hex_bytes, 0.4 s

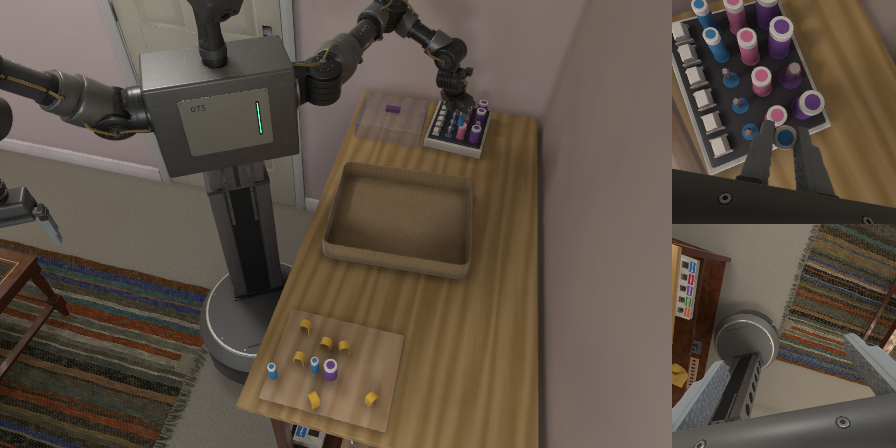R -589 722 577, 0 100 0, -96 0 -29, 110. L 450 1030 1416, 40 87 29, 60 -1 -80, 20. Base. Camera 1194, 0 75 66, 100 -1 0

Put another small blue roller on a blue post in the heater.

800800800800800800000A5C4DB9749267FE642E01800800800
